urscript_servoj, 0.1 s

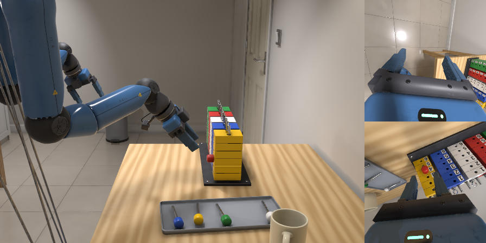R joints -19 -5 105 -23 -67 59, 526 -150 140, 62 -17 -76, 53 81 25, 42. L joints 43 -7 120 16 -89 -168, 404 432 183, 47 6 -88, 71 -63 33, 94. Torso joints 792. Base. Camera -95 -1046 529, 52 80 -28, 84 -54 0
servoj([-0.3230, -0.0885, 1.8339, -0.3984, -1.1618, 1.0342]) # right
rq_move(141) # right
servoj([0.7449, -0.1267, 2.0930, 0.2755, -1.5522, -2.9248]) # left
rq_move(0) # left
set_torso([0.792])
set_base([0.000, 0.000, 0.0000])

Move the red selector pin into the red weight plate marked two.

servoj([-0.2665, -0.0850, 1.7911, -0.3044, -1.0796, 1.0041]) # right
rq_move(149) # right
set_base([0.000, 0.000, 0.0006])
